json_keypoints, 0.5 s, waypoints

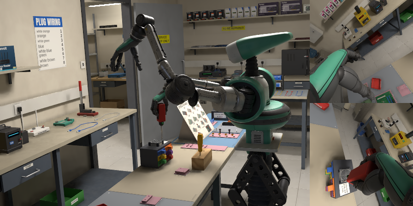R 566 -216 304, 0 -3 -100, 69 72 -2, 35, tips 16 21 124, 22 71 125, 5 72 125, -12 63 121, -28 67 109. L 482 331 624, 0 0 -100, -100 1 0, 96, tips 15 12 123, 21 -106 124, 4 -106 125, -13 -107 122, -28 -104 102. Base. Camera -283 1816 763, 39 -90 -18, -92 -39 -6
{"right": {"points": [565.6, -212.3, 424.1, 546.7, -235.6, 304.7, 584.6, -195.7, 303.6], "thumb": [16.1, 21.3, 124.4], "index": [21.7, 71.0, 125.2], "middle": [4.8, 71.7, 125.0], "ring": [-11.9, 63.2, 121.4], "little": [-28.0, 67.0, 109.1]}, "left": {"points": [482.5, 331.1, 744.4, 424.4, 331.0, 624.5, 540.4, 330.0, 624.3], "thumb": [15.1, 12.0, 123.1], "index": [21.1, -105.7, 124.2], "middle": [4.0, -106.2, 125.3], "ring": [-12.5, -106.9, 121.6], "little": [-28.1, -104.4, 102.2]}, "base": [0.0, 0.0, 0.000]}

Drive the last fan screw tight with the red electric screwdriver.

{"right": {"points": [564.8, -210.3, 436.1, 552.2, -228.8, 316.5, 577.5, -198.8, 315.7], "thumb": [24.0, 76.4, 94.3], "index": [19.8, 36.3, 110.4], "middle": [4.8, 50.9, 116.2], "ring": [-10.9, 62.3, 121.4], "little": [-27.9, 66.8, 109.1]}, "left": {"points": [482.2, 330.8, 744.9, 424.1, 330.8, 624.9, 540.1, 330.8, 624.8]}, "base": [0.0, 0.2, 0.000]}
